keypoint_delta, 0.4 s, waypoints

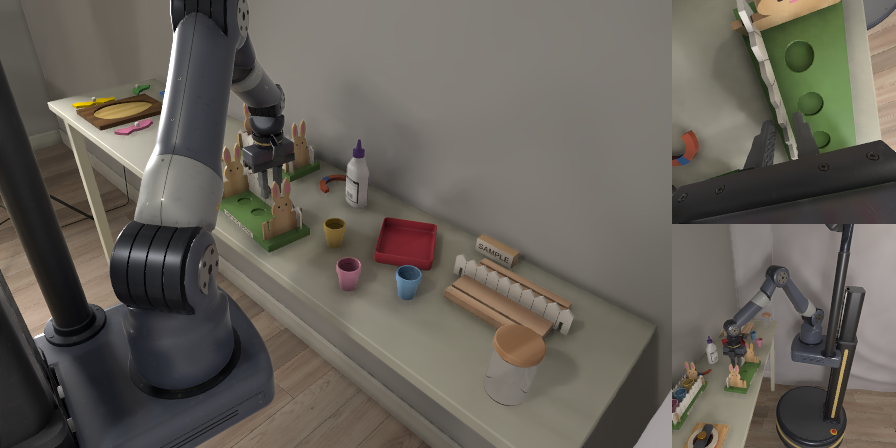R -142 598 1010, 0 100 0, -77 0 -63, 24. Base. Camera 1501, 1 56 83, 100 -2 0

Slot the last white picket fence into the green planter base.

R527441483 B500500500
